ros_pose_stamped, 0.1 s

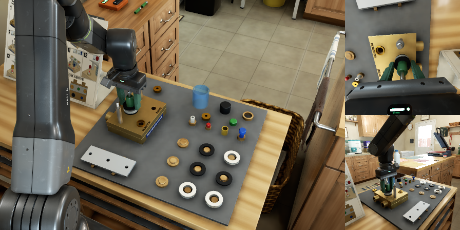R 549 123 917, 0 0 -100, 0 100 0, 46. Base. Camera -120 -365 1677, 63 32 -71, 44 -90 -1
pose: {position: {x: 0.5492, y: 0.1227, z: 0.9168}, orientation: {x: 0.000, y: -1.000, z: 0.001, w: 0.001}}
gripper: {position: 0.0458}
base: {forward: 0.0000, left: 0.0000, turn_left: 0.000}

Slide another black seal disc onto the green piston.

pose: {position: {x: 0.5494, y: 0.1223, z: 0.9135}, orientation: {x: 0.000, y: -1.000, z: 0.000, w: 0.001}}
gripper: {position: 0.0399}
